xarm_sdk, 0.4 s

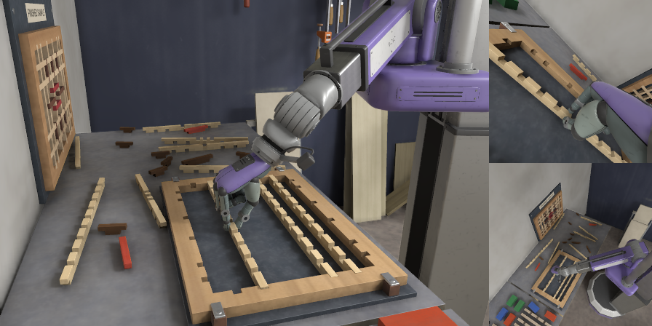R 452 490 828, 6 -4 -100, 94 34 4, 0, tips 15 42 121, 16 62 122, 7 33 71, -8 29 64, -17 31 57. Base. Camera 399 1187 1202, 5 -94 -34, -100 -5 0
arm.set_servo_cartesian([452.1, 489.9, 827.9, 177.7, 3.3, 109.7])
arm.set_gripper_position(0)
arm.move_thumb(15.5, 42.0, 120.6)
arm.move_index(15.8, 61.8, 122.1)
arm.move_middle(6.6, 32.9, 70.8)
arm.move_ring(-7.6, 29.1, 64.2)
arm.move_little(-17.0, 31.0, 57.1)
base.move(0.0, 0.0, 0.0)

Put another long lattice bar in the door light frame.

arm.set_servo_cartesian([451.8, 489.5, 818.4, 177.5, 3.2, 109.8])
arm.move_thumb(22.8, 79.8, 95.1)
arm.move_index(25.9, 17.3, 97.1)
arm.move_middle(6.6, 32.9, 70.5)
arm.move_ring(-8.0, 29.3, 62.7)
arm.move_little(-16.2, 31.2, 58.2)
